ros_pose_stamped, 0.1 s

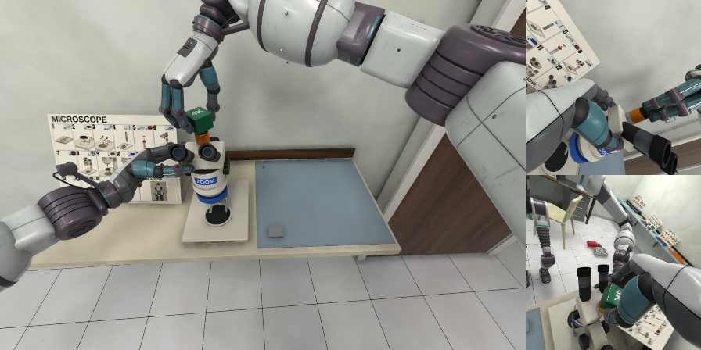R 710 120 1096, 0 0 -100, -63 77 0, 43, tips 21 26 153, 34 89 155, 9 91 154. L 684 166 998, 16 -99 0, -98 -16 13, 74, tips 18 -20 156, 33 -111 157, 9 -118 154. Base. Head -3 43. Camera 231 -4 1354, 73 -4 -68, -5 -100 0
right_pose: {position: {x: 0.7097, y: 0.1200, z: 1.0964}, orientation: {x: -0.336, y: 0.942, z: -0.001, w: 0.002}}
right_gripper: {position: 0.0432}
right_thumb: {thumb_x: 0.0211, thumb_y: 0.0263, thumb_z: 0.1530}
right_index: {index_x: 0.0338, index_y: 0.0891, index_z: 0.1545}
right_middle: {middle_x: 0.0095, middle_y: 0.0907, middle_z: 0.1543}
left_pose: {position: {x: 0.6836, y: 0.1657, z: 0.9975}, orientation: {x: 0.569, y: -0.422, z: 0.506, w: 0.492}}
left_gripper: {position: 0.0741}
left_thumb: {thumb_x: 0.0179, thumb_y: -0.0200, thumb_z: 0.1561}
left_index: {index_x: 0.0327, index_y: -0.1107, index_z: 0.1571}
left_middle: {middle_x: 0.0088, middle_y: -0.1183, middle_z: 0.1543}
base: {forward: 0.0000, left: 0.0000, turn_left: 0.000}
head: {pan: -0.053, tilt: 0.746}

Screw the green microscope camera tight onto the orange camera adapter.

right_pose: {position: {x: 0.7107, y: 0.1190, z: 1.0965}, orientation: {x: -0.214, y: 0.977, z: -0.001, w: 0.002}}
right_gripper: {position: 0.0284}
right_thumb: {thumb_x: 0.0225, thumb_y: 0.0386, thumb_z: 0.1509}
right_index: {index_x: 0.0329, index_y: 0.0806, index_z: 0.1528}
right_middle: {middle_x: 0.0090, middle_y: 0.0844, middle_z: 0.1527}
left_pose: {position: {x: 0.6851, y: 0.1660, z: 0.9970}, orientation: {x: 0.570, y: -0.420, z: 0.508, w: 0.490}}
left_gripper: {position: 0.0589}
left_thumb: {thumb_x: 0.0196, thumb_y: -0.0357, thumb_z: 0.1547}
left_index: {index_x: 0.0317, index_y: -0.1004, index_z: 0.1577}
left_middle: {middle_x: 0.0089, middle_y: -0.1183, middle_z: 0.1543}
base: {forward: -0.0001, left: 0.0001, turn_left: 0.000}
head: {pan: -0.050, tilt: 0.747}
